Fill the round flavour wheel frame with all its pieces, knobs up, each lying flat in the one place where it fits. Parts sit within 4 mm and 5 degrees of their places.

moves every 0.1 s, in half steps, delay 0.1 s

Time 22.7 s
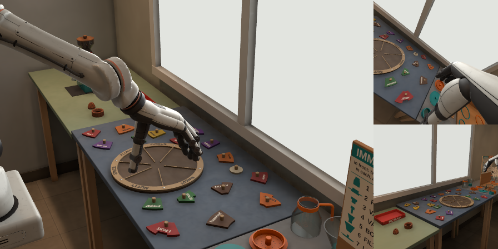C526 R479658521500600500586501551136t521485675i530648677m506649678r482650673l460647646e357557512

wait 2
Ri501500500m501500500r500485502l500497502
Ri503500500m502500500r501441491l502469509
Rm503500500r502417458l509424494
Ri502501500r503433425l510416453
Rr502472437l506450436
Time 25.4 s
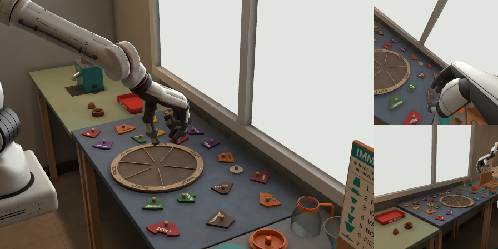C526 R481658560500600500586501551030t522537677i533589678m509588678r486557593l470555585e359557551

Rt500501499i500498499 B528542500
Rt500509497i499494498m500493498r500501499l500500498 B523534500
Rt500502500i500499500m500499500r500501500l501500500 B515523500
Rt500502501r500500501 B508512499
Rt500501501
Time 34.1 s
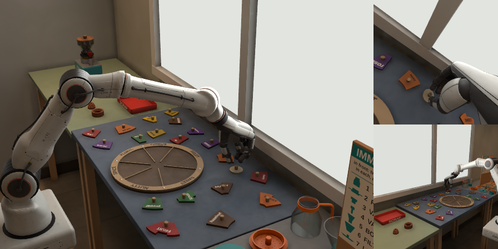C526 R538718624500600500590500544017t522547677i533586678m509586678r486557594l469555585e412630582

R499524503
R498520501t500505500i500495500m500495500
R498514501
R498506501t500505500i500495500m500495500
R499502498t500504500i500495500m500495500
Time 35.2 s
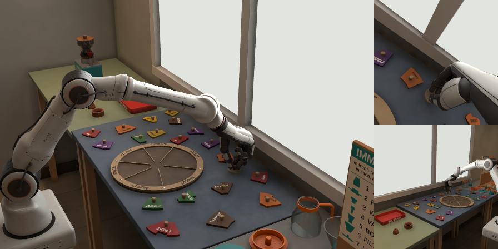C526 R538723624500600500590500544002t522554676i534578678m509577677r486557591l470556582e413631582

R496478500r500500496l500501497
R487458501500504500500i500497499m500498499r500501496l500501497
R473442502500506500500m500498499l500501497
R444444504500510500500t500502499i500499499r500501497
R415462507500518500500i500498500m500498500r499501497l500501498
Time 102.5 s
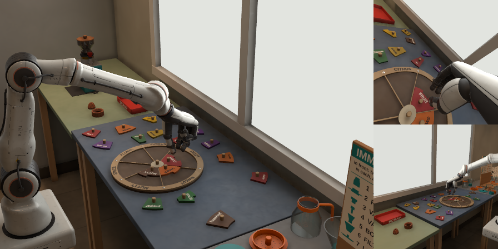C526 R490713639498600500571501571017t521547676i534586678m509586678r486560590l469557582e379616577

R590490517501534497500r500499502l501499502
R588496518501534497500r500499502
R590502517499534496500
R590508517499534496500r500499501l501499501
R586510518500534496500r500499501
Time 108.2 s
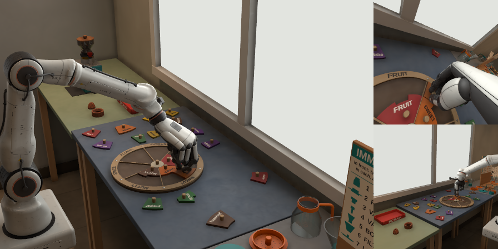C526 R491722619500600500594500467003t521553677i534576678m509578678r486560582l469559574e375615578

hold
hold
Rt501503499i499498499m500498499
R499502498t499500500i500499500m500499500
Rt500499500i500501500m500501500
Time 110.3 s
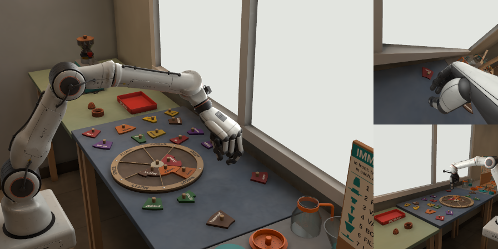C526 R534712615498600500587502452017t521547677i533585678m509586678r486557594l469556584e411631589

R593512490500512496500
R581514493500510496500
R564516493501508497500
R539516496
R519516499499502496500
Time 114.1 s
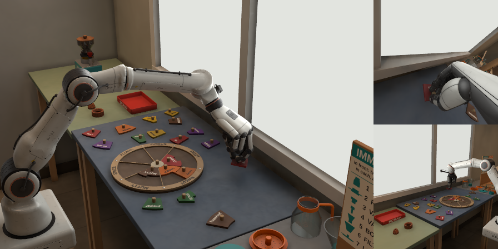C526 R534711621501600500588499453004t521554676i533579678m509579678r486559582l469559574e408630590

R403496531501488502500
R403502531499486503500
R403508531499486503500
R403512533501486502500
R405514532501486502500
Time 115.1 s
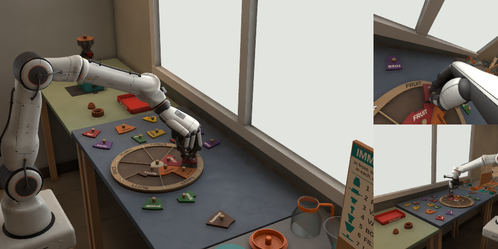C526 R494718634501600500596499471004t521554676i533578678m509579678r486560582l469559574e380617583

R498502501501500502500
hold
R501498497
hold
hold
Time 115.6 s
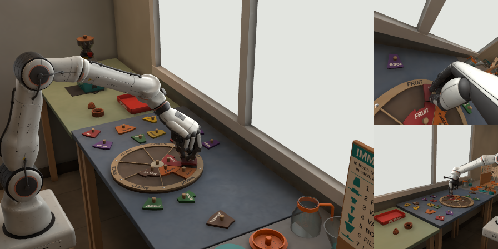C526 R494719634500600500596500471004t521554676i533578678m509579678r486560582l469559574e381617584

hold
R500500496
hold
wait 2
R497500499
R497502499502500499500
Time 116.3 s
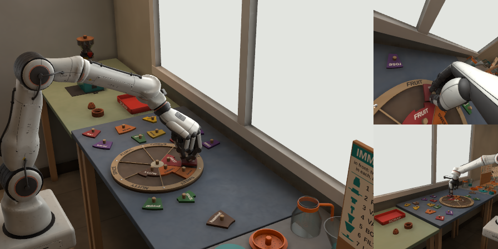C526 R494719634500600500596500471004t521554676i533578678m509579678r486560582l469559574e381617583

R497506499
R499508498
R500508500
R499508498
R499506496500502500500
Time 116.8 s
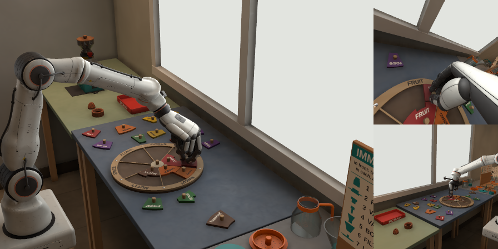C526 R494721634500600501596500472004t521554676i533578678m509579678r486560582l469559574e381617584

R500504494500504500500
hold
R499500498
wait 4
R499500498t500503499i500498499m500498499
Rt500501500i500499500m500499500
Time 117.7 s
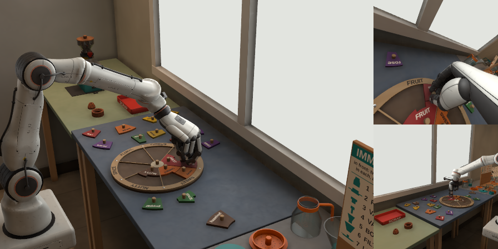C526 R494722634500600501595500470004t521554676i533578678m509579678r486560582l469559574e382617584

Rt500499500i500501500m500501500
Rt500498500i500502500m500502500
R497498499t500498500i500503500m500503500
R497494499t500497500i500503500m500504500
R498484501t500495500i500506500m500506500r500499503l500499502
R500472506t500497500i500504500
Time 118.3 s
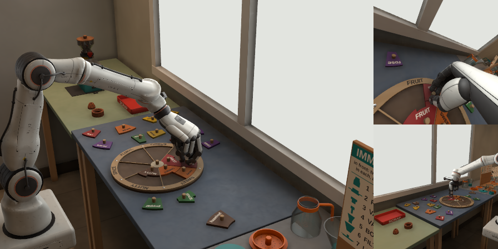C526 R494722634500600501595500470011t521550677i534582678m509583678r486560582l469559574e381617584

R501460525500498500500m500502500r500496505l501496505
R503456548500496500500r500497505l501497505
R505466575500492500500r500498504l501498504
R507480591500490500500r500500503l501500502
R508484600500490500500r500500503l501500503
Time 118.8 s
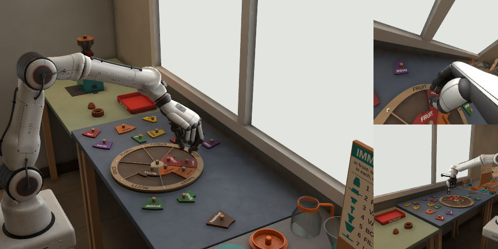C526 R495713647500600500597500474017t521547677i534586678m509586678r486555589l470555581e385619589

R506486600500490500500
R507490602502490499500r499501502l500500502
R507494602502490499500l500501502
R508502600502490499500r500501502
R508508600502490499500r500501501
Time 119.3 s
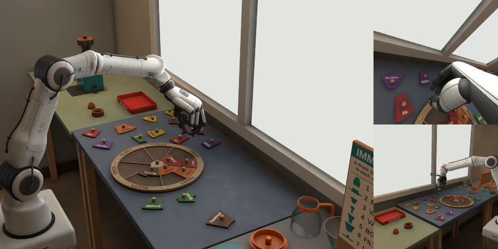C526 R497711675500600499598500482017t521547677i534586678m509586678r486556593l470555584e394627604

R507510598502490499500
R507512598502490499500
R506514583504492499500
R506516566504494499500
R505518541
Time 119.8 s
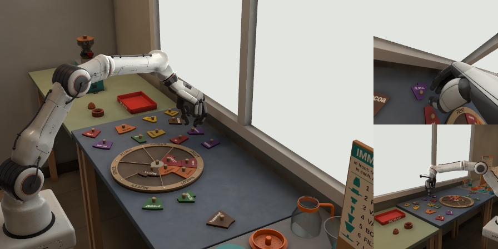C526 R499715700500600499600500491017t521547677i534586678m509586678r486557594l470556585e401640619

R503518518502498499500
R501510504502498499500
hold
hold
hold
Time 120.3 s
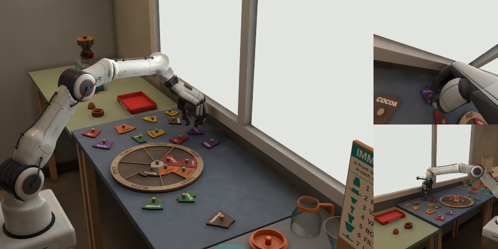C526 R500718705500600500600500492017t521547677i534586678m509586678r486557594l470556585e402642621

R499508496
R497518497
R497522497
R499520498t500503500i500497500m500497500
R501516497t500505500i500494500m500494500
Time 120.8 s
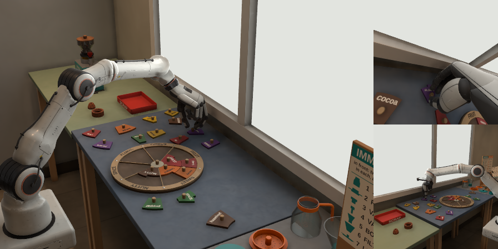C526 R499722704500600500600500492017t521547677i534586678m509586678r486557594l470556585e402643621

R501510497t500505500i500494500
R499502498t500505500i500494500m500494500
Rt500505500i500494500m500494500
Rt500501499i500498499m500499499
Rt500505498i499498498m500498498r500500498l500500498
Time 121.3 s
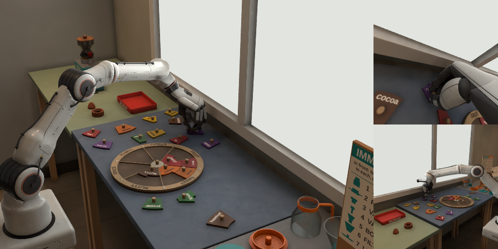C526 R499724705500600500600500492004t521553677i534578679m509578679r486557594l470556585e402643622

Rt501507497i499498498r500500496l501500496
Rt501507498i499497499r500500496
R499498496m500497498r500500496l501501496
Rr500500496l501501496
R499490496r500501496
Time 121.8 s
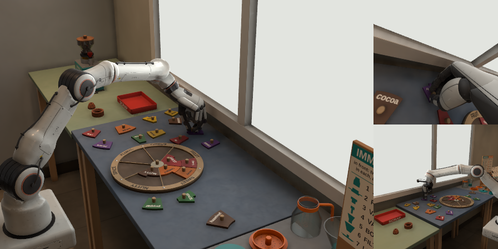C526 R499724704500600500600500492004t522554676i534578678m509579678r486557588l470556580e402643621

R499478496500498500500m499497499r500501496l500501497
R495460491500494500500
R488444481500486500500t500505499r500501497l500501497
R482448470502476499500
R479468461502468499500r499502498
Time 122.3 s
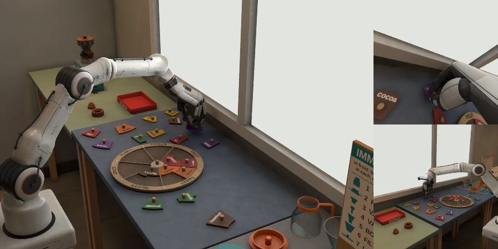C526 R498715702500600500600500500003t521554676i534578678m508579678r486558583l470558575e398635615

R475486456500466500500
R472490455500464500500
R472490455501464502500
R472490455501464502500
R472490455500462500500
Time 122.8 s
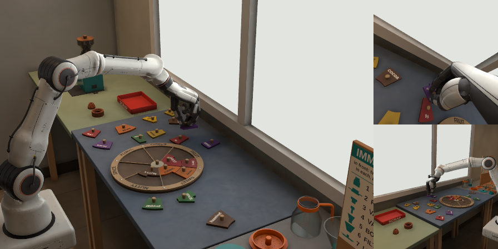C526 R491712691500600500594500533003t521554676i534578678m508579678r486559582l470558574e390624600

R473490457500464500500
R475492456501464502500
R473492457501464502500
R473492457501464502500
R473492457501464502500
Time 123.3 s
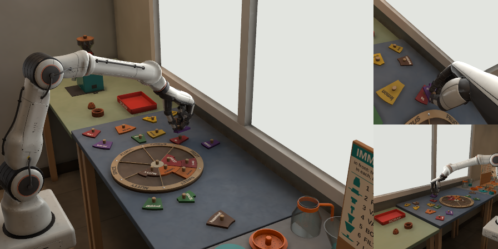C526 R483710679501600500577499564003t521554676i534578678m508579678r486559582l470558574e383618588

R473496457501464502500
R472496455501462502500
R473498457500462504500
R473500457500462504500
R471502458501464502500
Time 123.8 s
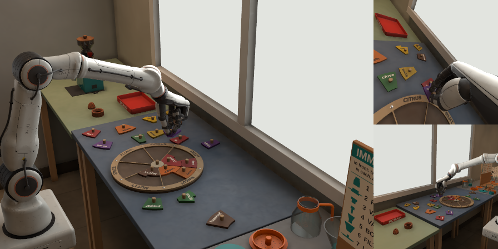C526 R476709668501600500551499586003t521554676i534578678m508579678r486559582l470558574e380616581

R471504458501464502500
R473504457499462503500
R474506459500462504500
R473506457500464504500
R473508457499464503500
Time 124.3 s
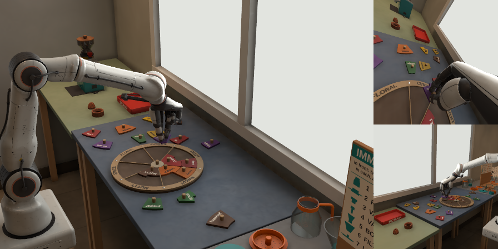C526 R469711657501600501518499598003t521554676i534578678m508579678r486559582l470558574e379616578

R470508456499462503500
R471506458497462503500
R473506457497462503500
R473506457497462503500
R474508461498466505500
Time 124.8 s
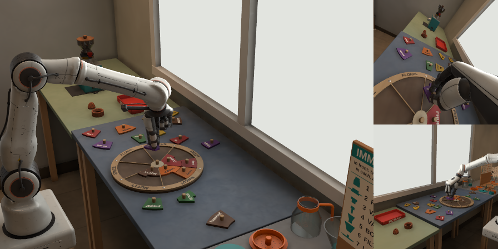C526 R462713645502600501483499599003t521554676i534578678m508579678r486559582l470558574e380616577

R476514466498470505500
R484522474497478503500
R492524484499488503500
R495518493499494503500
R497508497
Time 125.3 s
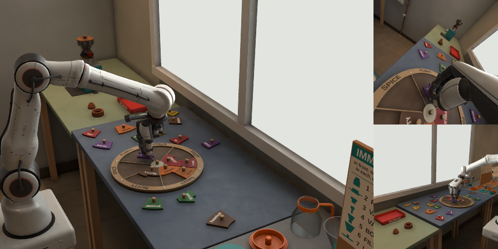C526 R457718639501600501463499593003t521554676i534578678m508579678r486559582l470558574e383616577

hold
hold
hold
R499502498498496501500
R497506499498494501500
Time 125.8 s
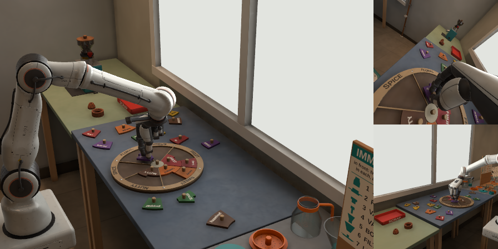C526 R457719638500600500462500592003t521554676i534578678m508579678r486559582l470558574e383617578

R498508501500496500500
R497508499
R501510497
R504508494t499505498r500501499
R504506494
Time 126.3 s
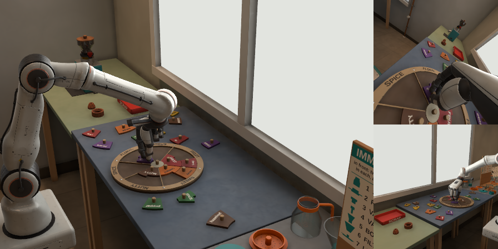C526 R457721638500600500460500592003t521554676i534578678m508579678r486560582l470558574e385617578

R503504497
hold
R499500498
hold
hold
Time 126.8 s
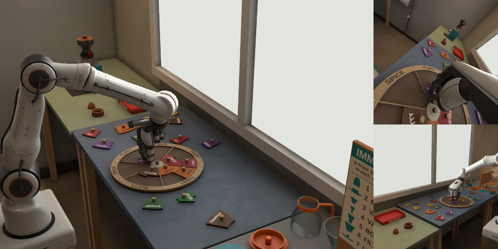C526 R458722638500600500460500592003t521554676i534578678m508579678r486560581l470558574e386617578

Rt500504499i499498499m500498499
R499500498t500501500i500499500m500499500
Rt500499500i500501500m500501500
Rt500499500i500501500
R499498498t500498500i500502500m500502500
R500494500t500497500i500503500m500503500
R500486500t500496500i500507500m500505500r500499502l500499502
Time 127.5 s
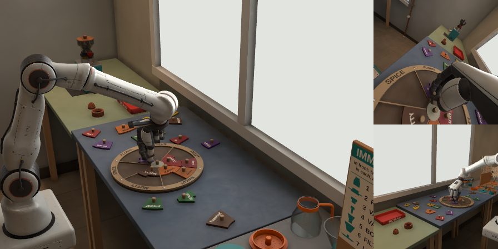C526 R458722638500600500460500592009t521551676i534580678m508582678r486560581l470558574e386617578

R497476499i500507500
R497462499i500504500r500496505l501498507
R497448499t501499500r500498508
R499444498i500499500l500499505
R499448498r500501505
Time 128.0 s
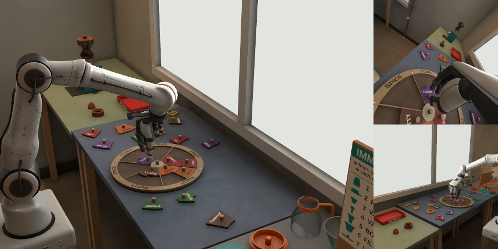C526 R458711638500600500460500592016t521548676i534586678m508586678r486557590l470556582e382616577

R499462498r500500503l500500503
R499474498
Rr500500501l501500502
R500496500
hold
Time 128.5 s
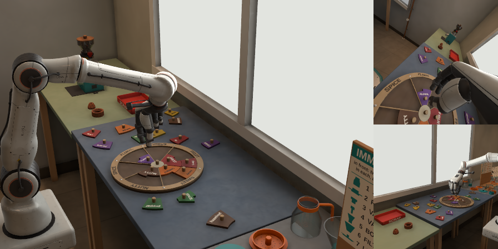C526 R458705638500600500460500592016t522548676i534586678m508586678r486557593l470555585e381616576

hold
hold
B500507500
B501519500
B502534500
B502545500
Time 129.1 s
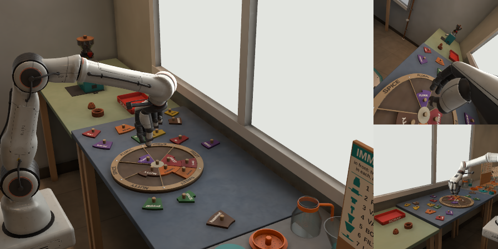C526 R456705642500600500460500592016t522548676i534586678m508586678r486557593l470555585e377616583

B502553499
B503558499
B503561500
B503560500
B503554500
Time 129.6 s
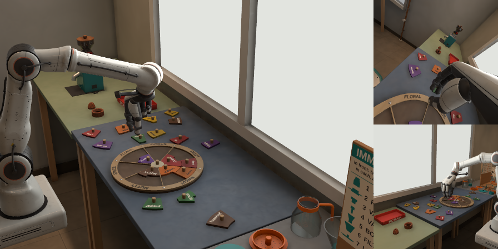C526 R441705670500600500460500592016t522548676i534586678m508586678r486557593l470555585e362616611

B502546499
B502536500
R499498496 B501524500
B501511500
hold
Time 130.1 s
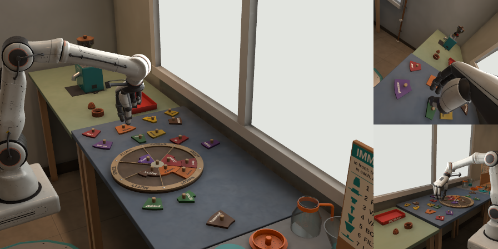C526 R432705687500600499460501592016t522548676i534586678m508586678r486557593l470555585e354616626

hold
hold
hold
R490504495
R479510489500502500500
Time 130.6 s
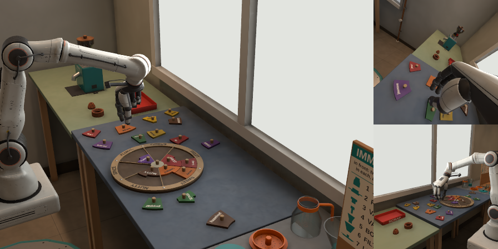C526 R432705687500600500460500592016t521548676i534586678m508586678r486557593l470555585e354616626

R464516484
R449522479500504500500
R435526471500504500500
R430526469500504500500
R434526472500504500500
